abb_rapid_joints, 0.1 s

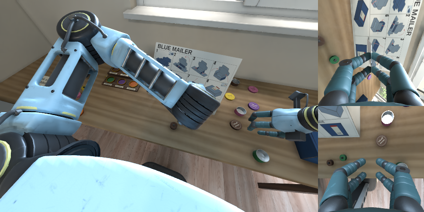R joints 130 84 -121 134 -86 77 -40, 396 -259 173, 25 17 -95, 1 -98 -18, 21, tips 19 -19 131, 19 19 131, -19 19 131, -19 -19 131. L joints 106 18 -94 130 -124 99 111, 420 0 224, 76 0 -65, 65 0 76, 0, tips 19 6 130, 19 -5 130, -19 -5 130, -19 7 130. Torso joints 587. Base. Head 20 55. Camera 120 24 536, 53 20 -82, 35 -94 0
T_ROB_R: MoveAbsJ [130.2,84.5,-120.7,134.2,-85.8,76.9,-39.6], vmax, fine, tool0;
T_ROB_R: g_MoveTo 21.3;
T_ROB_R: Set_thumb [18.6,-19.0,131.3];
T_ROB_R: Set_index [18.6,18.6,131.0];
T_ROB_R: Set_middle [-18.6,19.1,131.1];
T_ROB_R: Set_ring [-18.6,-19.1,131.0];
T_ROB_L: MoveAbsJ [106.4,17.8,-94.3,129.9,-124.0,99.0,110.7], vmax, fine, tool0;
T_ROB_L: g_MoveTo 0.0;
T_ROB_L: Set_thumb [18.8,6.1,130.2];
T_ROB_L: Set_index [18.6,-5.4,129.6];
T_ROB_L: Set_middle [-18.6,-4.9,130.0];
T_ROB_L: Set_ring [-18.6,6.7,130.2];
Set_torso [586.8];
Set_base [0.0,0.0,0.0];
Set_head [20.2,55.3];

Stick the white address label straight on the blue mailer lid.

T_ROB_R: MoveAbsJ [130.2,84.5,-120.8,134.2,-85.8,76.8,-39.7], vmax, fine, tool0;
T_ROB_R: g_MoveTo 21.8;
T_ROB_R: Set_thumb [18.6,-19.1,130.7];
T_ROB_R: Set_index [18.6,18.9,131.1];
T_ROB_R: Set_middle [-18.6,18.7,131.2];
T_ROB_R: Set_ring [-18.6,-18.8,131.1];
T_ROB_L: MoveAbsJ [106.4,17.7,-94.3,129.8,-124.0,99.0,110.6], vmax, fine, tool0;
T_ROB_L: Set_thumb [18.7,-2.9,126.1];
T_ROB_L: Set_index [18.6,5.8,124.1];
T_ROB_L: Set_middle [-18.6,6.5,124.4];
T_ROB_L: Set_ring [-18.6,-7.6,123.1];
Set_base [2.9,-50.2,-0.1];
